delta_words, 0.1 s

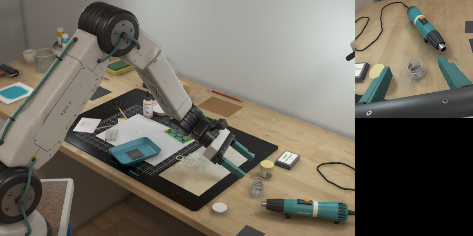R 207 886 1286, 79 51 -32, -40 4 -92, 81. Camera 981, 0 49 87, 100 -1 0

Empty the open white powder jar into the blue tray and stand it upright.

R right 7 down 8 near 3 tipnear 2 ccw 4
